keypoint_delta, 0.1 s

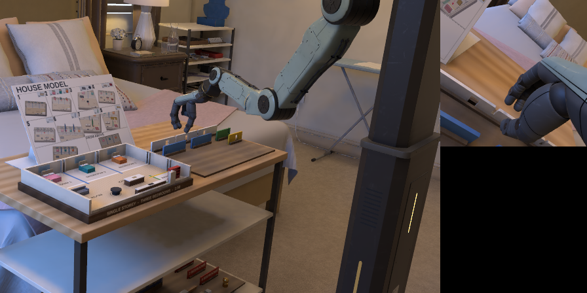R -91 569 2017, -8 99 9, -80 -12 59, 24, tips 20 34 149, 30 77 150, 8 77 150, -13 49 79. Base. Camera 658, 3 30 95, 100 -10 0

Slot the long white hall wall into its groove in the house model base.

R492503529511499488518507483t500500499i500499500m500499500r500500500 B500500500
